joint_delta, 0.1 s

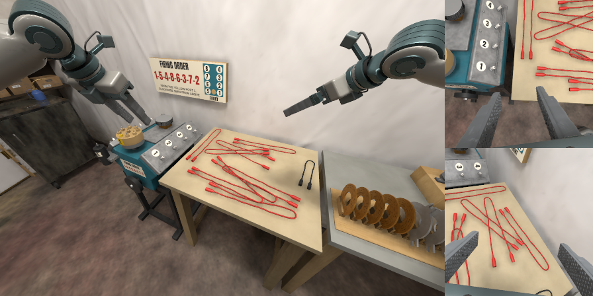R joints 118 60 -92 119 81 -65 29, 656 -252 385, 71 27 -65, 50 -84 19, 128. L joints 107 59 -72 118 92 -95 48, 579 298 356, 46 -10 -88, -21 -98 0, 56. Torso joints 661. Base. Head 2 37. Camera 142 4 580, 80 3 -60, 4 -100 0

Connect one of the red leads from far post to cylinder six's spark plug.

R520498497495570406585500
